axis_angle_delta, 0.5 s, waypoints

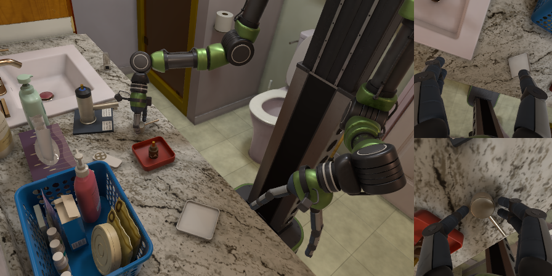R 485 -356 28, -3 -4 -100, -63 -78 5, 51, tips 0 -34 145, 12 34 146, -12 34 146. L 478 300 215, 34 0 -94, 24 -97 9, 126, tips 0 75 145, 12 -74 147, -12 -74 147. Base. Camera 885 431 776, -52 -53 -67, -78 61 13

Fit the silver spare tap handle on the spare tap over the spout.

right position: 0.0 0.0 -1.0; gripper: 3.4; thumb: 0.0 0.8 0.0; index: 0.0 -0.8 0.0; middle: 0.0 -0.9 0.0
left position: 0.0 0.0 0.0
base: 0.0 0.0 0.0
